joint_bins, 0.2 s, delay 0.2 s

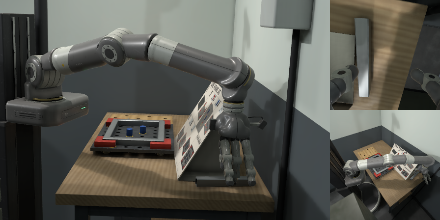R joints 21 68 22 38 -48 92 30, 798 -179 53, 0 1 -100, 43 -91 -1, 90, tips 0 -58 176, 30 125 157, 0 55 178, -30 125 157. Torso joints 718. Base. Camera 1007 -1410 483, -31 93 -21, 95 33 4

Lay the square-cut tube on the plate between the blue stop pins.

131 131 137 133 121 121 136 151 128 128 128 128 128 128 128 128 128 128 128 128 129 128 128 128
